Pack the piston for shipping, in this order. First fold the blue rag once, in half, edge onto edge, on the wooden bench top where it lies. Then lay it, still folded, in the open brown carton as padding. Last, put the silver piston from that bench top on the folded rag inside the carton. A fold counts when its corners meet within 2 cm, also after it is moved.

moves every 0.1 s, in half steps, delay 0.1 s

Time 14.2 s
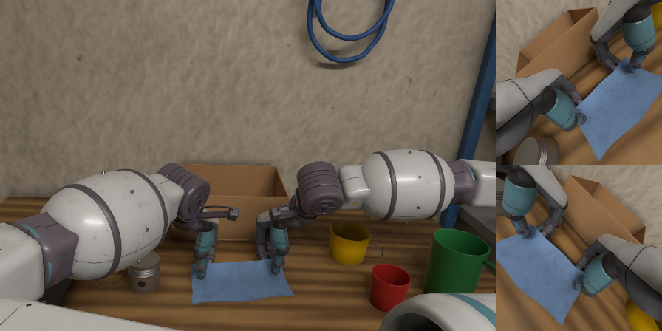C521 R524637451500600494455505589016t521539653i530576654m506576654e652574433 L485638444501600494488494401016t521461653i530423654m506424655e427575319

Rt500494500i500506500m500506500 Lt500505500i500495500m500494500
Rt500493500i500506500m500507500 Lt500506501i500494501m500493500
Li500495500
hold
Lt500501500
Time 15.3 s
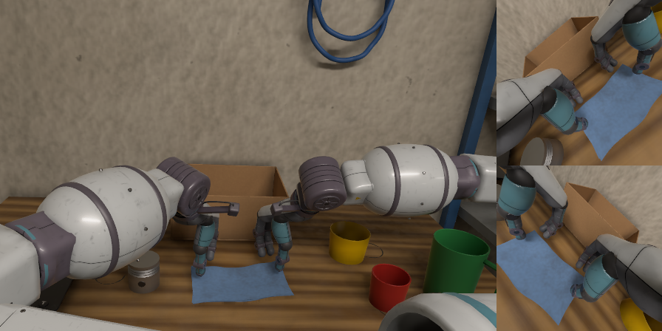C521 R524631451500600499455501589046t521525653i530591654m506591654e652571433 L485632444501600498488498401042t521473654i530410655m506410655e427575317

Re499484499 L500492500503500500500t500502500e497504497
hold
hold
hold
hold
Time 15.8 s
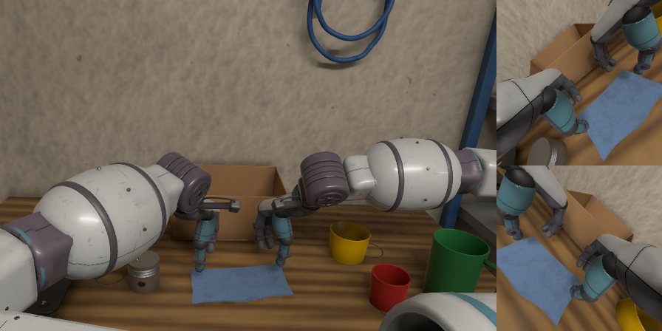C521 R524628451499600501455498589049t521523653i530593654m506593654e652568432 L485629444500600501488501401049t521477654i530407655m506407655e427575315

R503518494500498500500t500497500i500502500m500503500 L503518494499498501500t500501500i500499500m500499500
R502536490499496499500 L505536487497496500500t500502500i500498500m500498500
R500544492 L505542487497496500500m500498500
R499534496499496499500 L502534493
R500528497 L502528496
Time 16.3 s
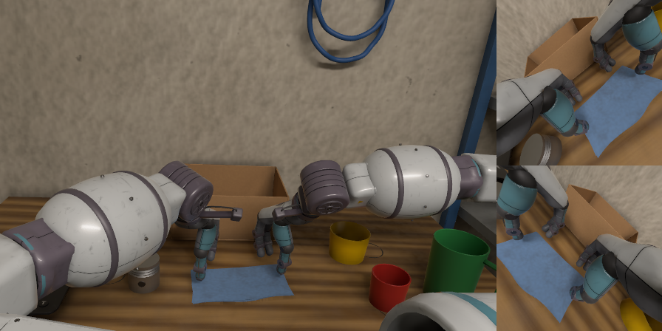C521 R524634450500600501453499588054t521521653i530595654m506595654e652571433 L486634442500600500490500401052t521478654i530405655m506406655e427576315

R501524499 L500526497
R501516499
Rt500502500i500499500m500499500 Lt500498500i500502500m500502500
Rm500500501 L499506499t501496500
R501504499t501505500i500497500m500499500 L499506496t501492499i499504499m500502499
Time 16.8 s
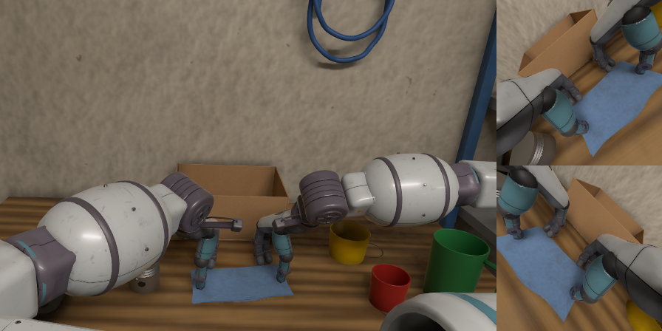C521 R524638449500600500452500588054t521521652i530595654m506595654e652573433 L486639441500600500490500401053t521478653i530405655m506405655e427577315

R503504497t501509500i500495500m500498500 L499506496t501489498i499506499m500503499
R503504494t501509499i500495499m500497499 L499506496t501490498m500503499
R502506496t501508499i500495499m500496499 L499504496t501493499i500504500m500503500
R503504497t501506499i500496499m500496499 L499504496t501495500i500503500m500503500
R501504499i500497500 L499504496m500504500
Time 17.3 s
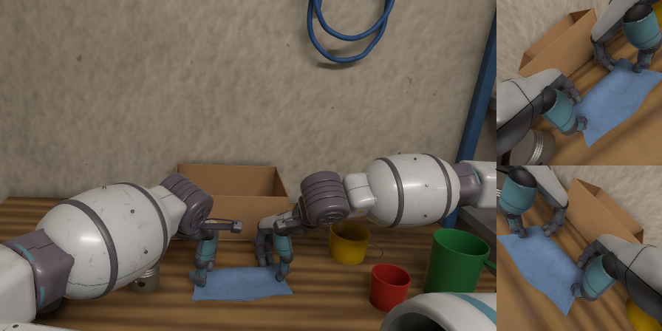C521 R525638448500600500452500588041t521529652i530589654m506593654e653573433 L486639440500600499490499401038t522468652i529412654m506408654e427577313

Rt500504500i500497500m500497500 Lt500496500i500503500
Lt500496499m500505499
Rt500504500i500498500m500497500 Lt500497500
Rt500504500i500498500m500496500 Lt500499500
Rt500504500i500497500 Lt499501501i500499501m500503500
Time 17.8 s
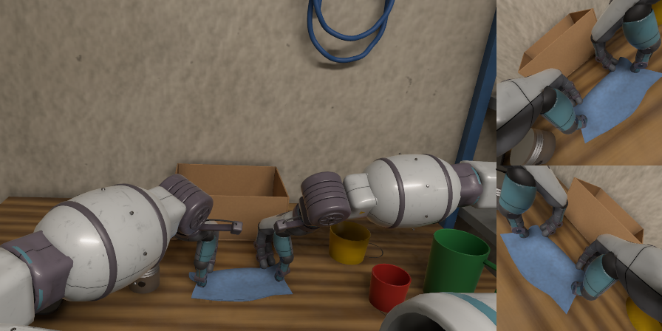C521 R525638447500600500452500588034t522533652i530586653m506590654e653573433 L486639440500600500490500401031t522465652i529415654m506411654e427578313

Rm500496500
Rt500501500i500499500 Lt499502500
hold
Rt500499501i500501501
Rt500498501 Lt499500501
R501504501t500500501 Lt500497500i500502499m500503499
R503506497i500499500m500498500 L499504496t500496500m500504499
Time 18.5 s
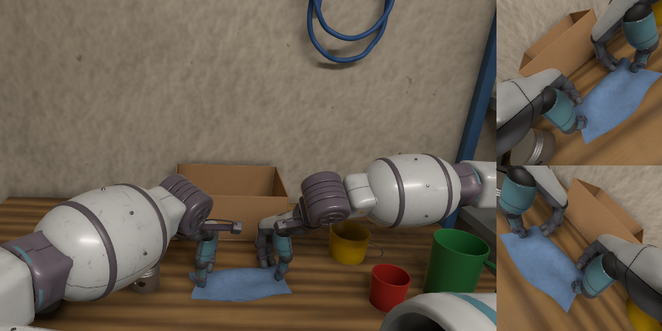C521 R525638448500600500452500588030t522535653i530584654m506586654e653573433 L486639440500600500490500401033t522467653i529415655m506412655e427578313

R504506496t500504499i500496499m500497499 L497506494t500493499i500504499m500505499
R503506494t500506498i500494499m500495499 L497506494t500493499
R504506496 L497506494i500504500
R503504497t500504499i500496499 L499506493t500495499m500504499
R503502497t500503500m500498500 L499506493t499495499i500503500
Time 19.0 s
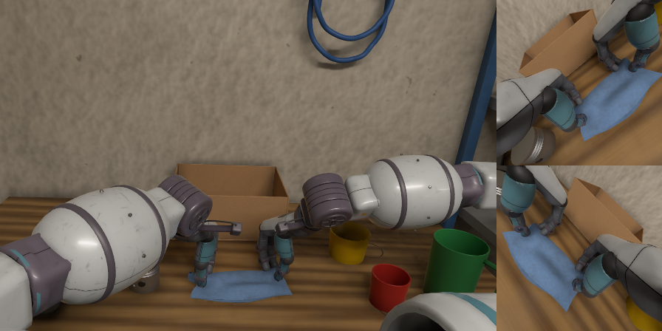C521 R526638446500600500452500588020t522540651i530579654m506582653e654573433 L486639439500600500490500401024t523461652i529418654m506415654e427578312

R503502494i500498500 L499506493i500504499m500504499
R503502494t500502500 L497504494t499496499
R504504496t500503500i500497500m500498500 L497504494m500504499
R504504496m500497500 L496506493i500503500
R504504496i500497500 L499504493t500498500m500502500
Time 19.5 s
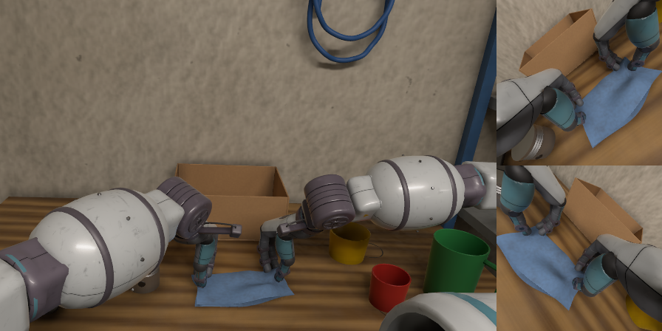C521 R526638445500600501452499588016t523543652i530578654m506581654e654573433 L486639437500600500490500401015t522457651i529422653m506420653e427579310

R504504496t500503499i500496499m500497499 L499502493i500502500
R504504496 L499504493m500502500
R503504494t499503499i500496499m500498500 L499504493t500498500i500502500
R503504494m500498500 L499504493i500502500m500503500
R503504494
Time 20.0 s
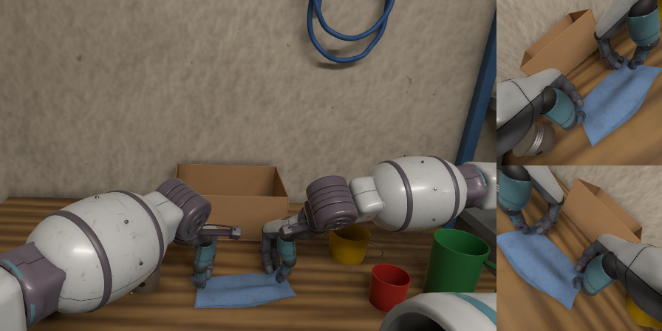C521 R527638444500600501452499588013t522544651i530576654m506578653e655573433 L486639435500600500490500401012t523455651i529424653m506421654e427579308

Lt500498500i500502500
L499504499t499497499i500502499m500503499
R501504501 Li500503499
R501502501 Lm500504499
hold
R501502501 L500502500
R501500501 L500500500
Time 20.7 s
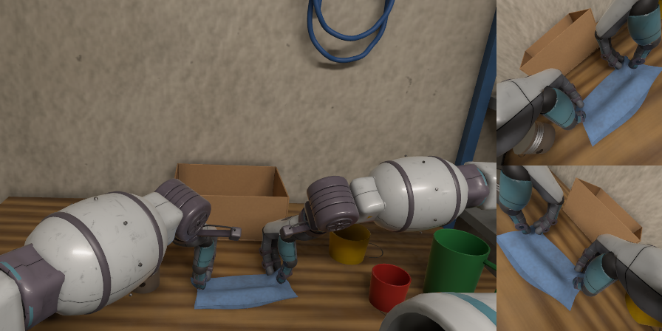C521 R527638443500600500452499588012t522544651i530576654m506577653e655573433 L485639435500600500490500401010t523454651i529426653m505422654e427580307

L500498500
R501498501 L500496500
R501496501t500503500m500499500 L500494500t500499500
R500492500 L500492500
R500482500i499498500 L500482500t500499500
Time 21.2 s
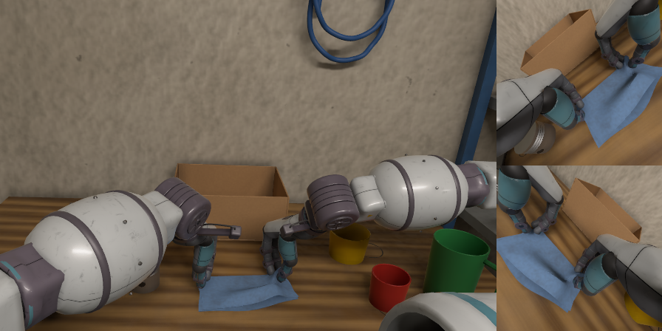C521 R527637443500600500452500588009t522546651i530574653m506576653e655573433 L485638435500600500490500401005t522452651i529428653m506425653e427580307

R500470500t500503500i499497500m500498500 L500470500t499505503i501498502m500501502
R500470500 L500470500t499503503i501499502m500502502
Ri500497499m500498500 Lt500501502i500501501m500503501
R500496500t500503499m500498500 Lt500496500i500504500m500506500
Ri500498500 Lt500495500i500505500m500506500
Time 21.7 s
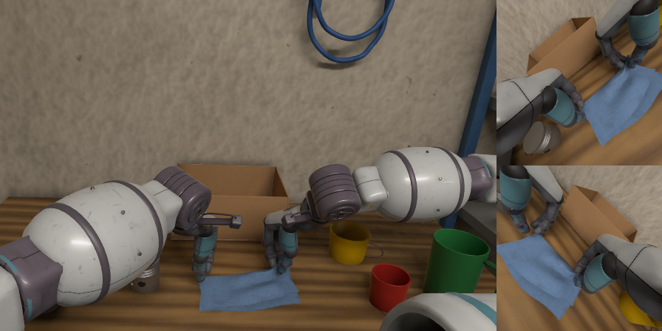C521 R527632443500600500452500588003t522549651i529571653m506574653e655570433 L485633435500600500490500401006t521454653i530427654m506428655e427579307

Lt500495500i500504500m500506500
Ri500498500m500499500 Li500505500m500505500
R500500500t501503499i500497499m500498499 Lt500503500i499500500m500498500
R500508506t501506498i500495498m500497499 L506498489500502500500t500507500i500496500m500493500
R498516513501502501500t501507498 L513494479500504500500t500510500i500491500m500489500
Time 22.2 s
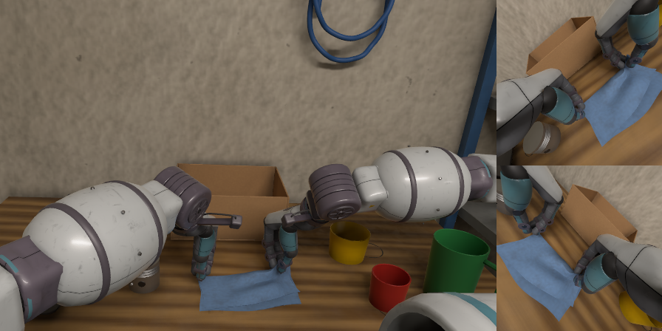C521 R527632443500600500452500588001t522549651i529570653m506572653e655570433 L485633435500600500490500401000t521451653i529432655m506433655e427579307

R497520517 L518492472500506500500t500511500i500489500m500489500
R497518517501502501500 L519492471501508499500t500512500i500489500m500489500
Rt500503499i500497499m500499500 L519494471501508499500t500512500i500489500m500489500
R500506503t500497501i500501501m500501501 L518494469500506500500t500512500i500489500m500489500
R502504496t500488502i500508501m500506501 L519492471500506500500t500511500i500489500m500489500
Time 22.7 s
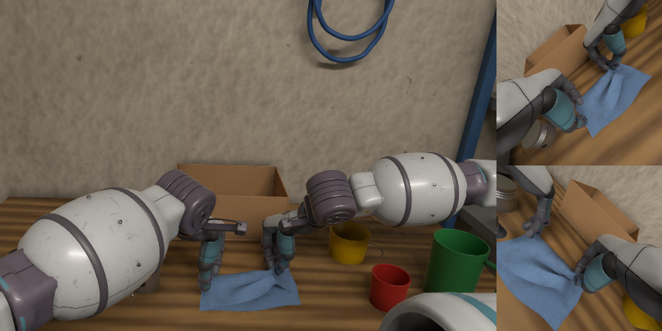C521 R527636447499600501453499588001t522550651i530570653m506572654e655572433 L490631428500600501484501401032t521468653i530416655m506416655e427582302

R502506490t500491502i500504501m500503501 L518492472500506500500t500509500i500491500m500491500
R502506484t500491502i500506501m500505501 L512496483t500506500
R503504480t500497501i500501501m500501500 L504498493499502499500
R505502479t500495500i500504500m500504500
R505500479t500493500i500507500m500507500
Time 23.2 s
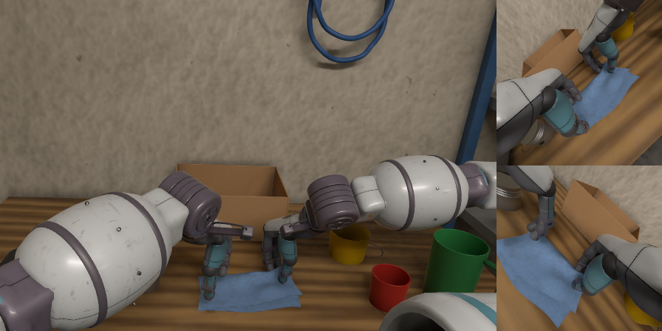C521 R527637443499600501453498588018t522539654i530577655m506577655e655573433 L493630423500600501481501402053t521479653i530405655m505405655e427583299

R505486476t500490500i500510500m500510500
R503470475t500489500i500511500m500511500
R505464470t500489500i500511500m500511500
R506470461t500492500i500508500
R508480456
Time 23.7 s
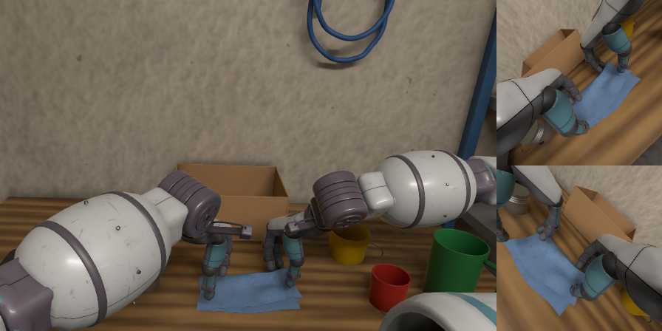C521 R529632437499600501453498588048t521524653i530592655m506593655e656570433 L493630423500600500481501402054t521479653i530405655m505405655e427583299

R506486461
R503494475
hold
R501500499
hold
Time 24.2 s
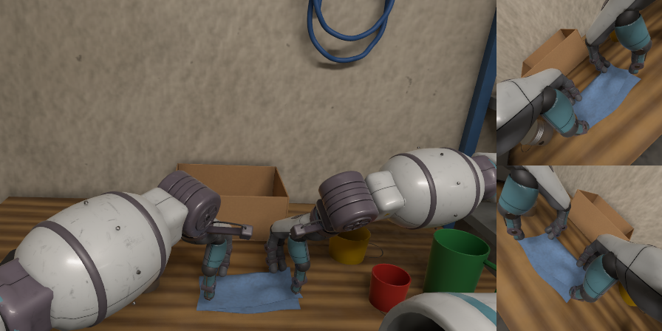C521 R530629430499600501453498588053t521521654i530595655m506595655e656568432 L493630423500600500481501402054t521479653i530405655m505405655e427583299

hold
R498516507 L500516497
R497530514 L500532497
R497536514 L499538499
R497530508 L499528501
R499526501 L500524500
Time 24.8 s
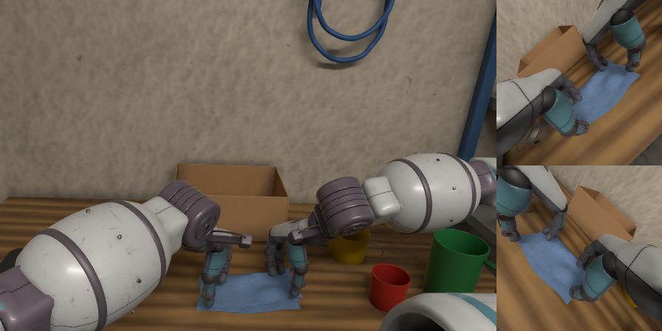C521 R529634432499600501453499588053t521521654i530595655m506595655e655570433 L493635423500600500481500402054t521479653i530405655m505405655e427584298

R501522499 L501522499
R501514499m500501500
L500506500
Rm500501500 L500504500500500500500
hold
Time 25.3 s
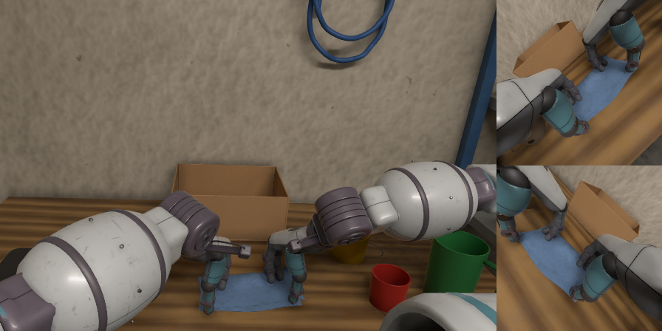C521 R529638432499600502453498588053t521521654i530595655m506595654e655573433 L493639423500600501481501402054t521479653i530405655m505405654e427584298

hold
Rt500502500i500498500m500499501 Lt500498500i500502500m500502500
Rt500503499m500500501 Lt501495500m500501500
Rt500507499i500496499m500498500 Lt501491499i500504500m500502500
Rt500503500i500497500m500497500 Lt500497500m500503500
Rt500500501i500499500m500499500 Li500501500m500501500
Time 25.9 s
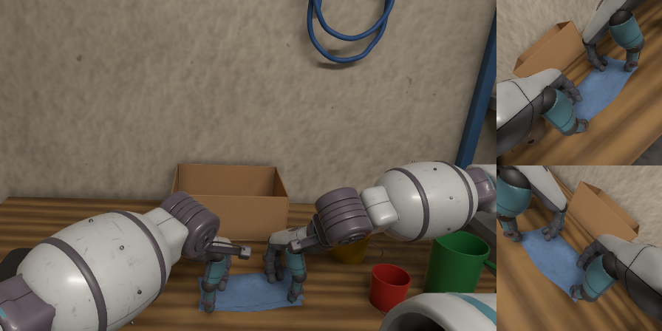C521 R529638432499600502453498588047t522525653i530592654m506594654e655573433 L493639423500600501481501402045t522473653i530408655m506406654e427585298

R500504500t500503500i500497500m500498500 Lt500497500i500503500m500502500
Rt500508499i500494499m500497500 Lt500492499i500506499m500503500
Rt500509498i500493499m500496499
Rt500507499m500496500 Lt500493499i500505499m500503500
Rt500505499i500496500m500496500 Lt500495499i500504500m500503500
Ri500496500 Lm500503500
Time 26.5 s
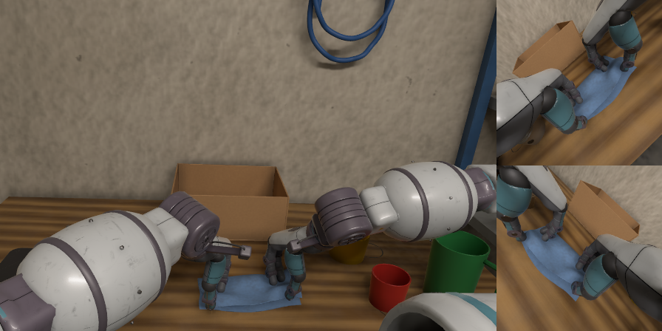C521 R529638432499600502453498588033t522534652i530585654m506589654e655573433 L493639423500600501481501402033t522466652i530414654m506410654e427585298

Rt500503500i500496500m500497500 Lt500496500i500503500m500503500
Rt500503500i500496500m500497500 Lt500497500i500504500m500503500
Rt500503500m500497500 Lt500497500m500503500
Rt500504499i500496499m500497500 Lt500496499i500504499m500504500
Rm500497500 Lt500496499i500504499m500504500
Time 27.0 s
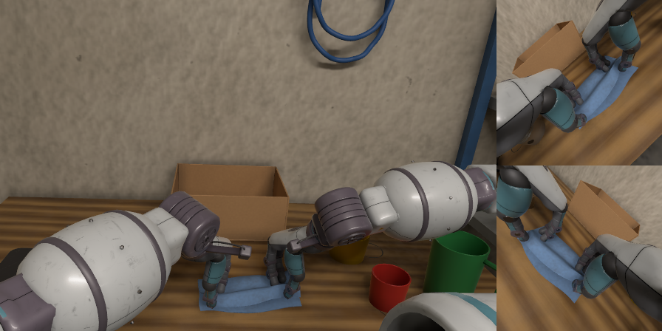C521 R529638432499600502453498588024t522538652i530581654m506585654e655573433 L493639423500600501481501402025t522461652i530418654m506414654e427585298

Rt500503500i500497499m500497500 Li500504499
hold
Rt500502500i500498500m500498500 Lt500498500m500502500
Rt500502500i500498500m500498500 Lt500497500i500503500
Ri500498500m500498500
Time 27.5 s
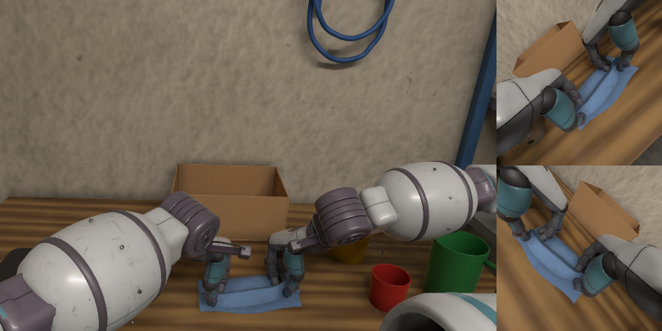C521 R529638432499600501453498588017t522542651i530577653m506581653e655573433 L493639423500600501481501402018t522458651i530421653m506418654e427585298

Rt500502500i500498500m500498500 Lt500497500i500504500m500502500
Ri500498500m500498500 Lt500497499i500504499
Rt500502500i500498500m500498500 Lt500496499i500504499m500503500
Rt500502500i500498500m500498500 Li500504499
Rt500502500i500497500m500498500
Rt500502500m500497500
Rt500503499i500497499 Li500504499m500501499
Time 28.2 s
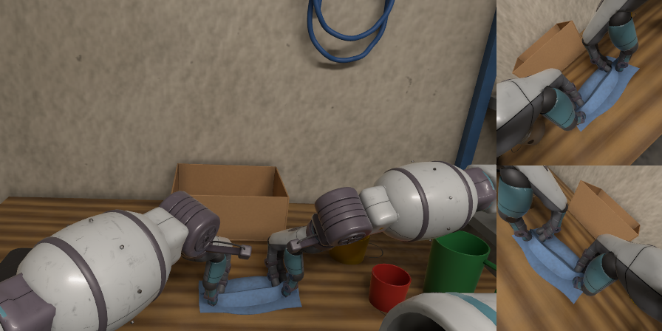C521 R529638432499600501453498588011t523545652i530574653m506578654e655573433 L493639423500600501481501402013t522456651i530423654m506421654e427585298

Ri500497499m500497500
Rt500503499 Lt500497499
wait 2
R501502501i500498500
R501500501 L500500500
Rt500502500
R500498500m500499500 L500498500
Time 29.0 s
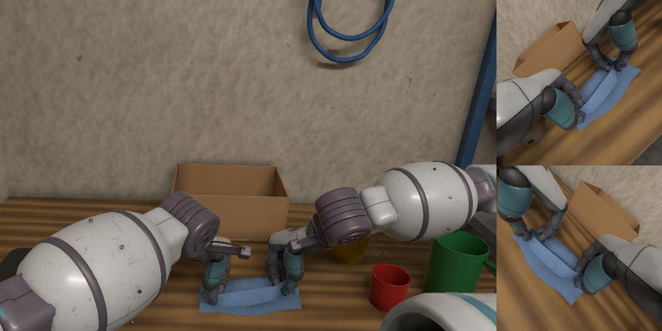C521 R529638432499600501453498588006t523547651i530572653m506575653e655573433 L493639423500600501481501402012t522455651i530423654m506422653e427584298

R500496500i500498500 L499496499t500498500
R500494500t500503500 L499494499
R500490500i500498500m500499500 L500492500
R500484500i500497499m500498500 L500486500i499502500m500501501
R500478500t500503499 L500478500t500499500
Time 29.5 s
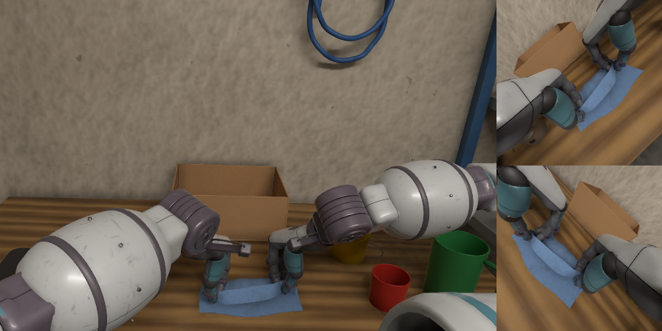C521 R529637432499600501453499588003t523549651i530570654m506574653e655572433 L493638423500600501481501402008t522453651i530426653m506422653e427585298

R500476500i500496499m500498500 L500474500
R500478500 L501478501t500498500i500502500m500502500
R500486500 L500488500
Lt500498500
Rt500504499 Lt500498500i500502500m500502500
